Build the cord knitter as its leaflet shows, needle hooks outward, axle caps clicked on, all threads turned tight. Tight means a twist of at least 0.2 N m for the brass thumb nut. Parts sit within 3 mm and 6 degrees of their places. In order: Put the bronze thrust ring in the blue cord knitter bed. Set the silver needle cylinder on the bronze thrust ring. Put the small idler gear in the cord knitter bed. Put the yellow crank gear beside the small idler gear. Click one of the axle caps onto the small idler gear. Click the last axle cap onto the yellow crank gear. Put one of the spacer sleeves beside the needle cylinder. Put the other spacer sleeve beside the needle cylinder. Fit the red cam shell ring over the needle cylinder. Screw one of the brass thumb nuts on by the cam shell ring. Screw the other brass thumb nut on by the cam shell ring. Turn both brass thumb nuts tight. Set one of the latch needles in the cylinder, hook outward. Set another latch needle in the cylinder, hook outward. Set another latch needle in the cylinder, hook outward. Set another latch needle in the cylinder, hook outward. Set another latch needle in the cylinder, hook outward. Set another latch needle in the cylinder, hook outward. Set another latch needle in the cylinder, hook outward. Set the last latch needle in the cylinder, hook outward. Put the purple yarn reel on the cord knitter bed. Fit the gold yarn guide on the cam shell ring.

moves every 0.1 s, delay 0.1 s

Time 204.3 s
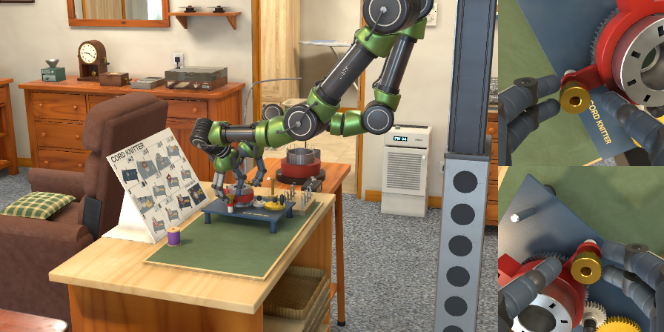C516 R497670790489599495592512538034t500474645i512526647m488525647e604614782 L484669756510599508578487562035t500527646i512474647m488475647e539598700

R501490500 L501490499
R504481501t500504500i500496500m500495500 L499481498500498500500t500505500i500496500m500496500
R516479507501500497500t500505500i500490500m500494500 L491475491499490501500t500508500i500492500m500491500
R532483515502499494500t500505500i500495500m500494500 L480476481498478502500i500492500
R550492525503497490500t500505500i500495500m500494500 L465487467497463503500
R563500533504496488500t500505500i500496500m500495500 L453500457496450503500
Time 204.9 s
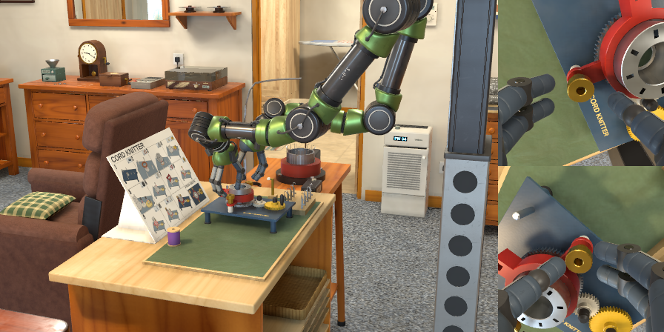C516 R500664792491599496592510538024t500479645i512519647m488520647e606614782 L482664754508599508573489568048t500533646i512468647m488468647e541599698

R571504537504496486500t500503499i500496499m500497499 L445510450495441503500
R574507538505496485500t500512496i500490497m500490497 L440515447494437502500
R571510536505496485500t500504499i500497499m500496499 L438517445493435501500
R563513533504497487500t500508497i500494498m500493498 L438517445493436500500
R546519524503498490500t500495502i500504501m500504501 L442516449494440500500
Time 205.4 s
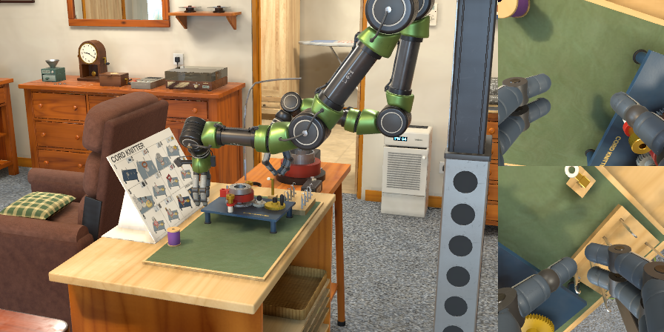C516 R526666806508600501590493543005t500489643i512511645m488511645e618616781 L461666737502600504508496600052t500535646i512466647m488466647e540601690

R528523515i500504502 L449515456495447500500
R514520506 L463517467496461500500
R506512502501499499500m500502501 L476518479497475501500
L489514489
hold
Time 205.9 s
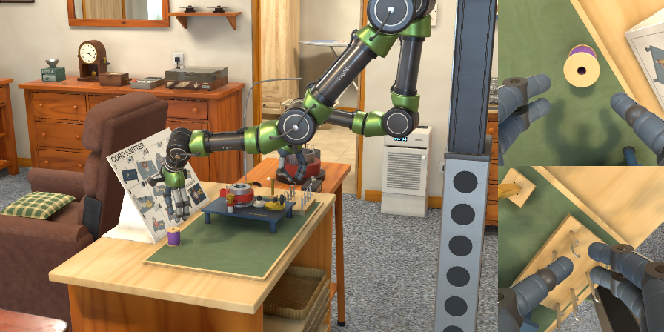C516 R538673812516599504588484544013t500484645i512515647m488515646e622616779 L442673721503600498446503584052t500535646i512466647m488466647e532597687

hold
hold
L502500500
L501500500500500500500
hold
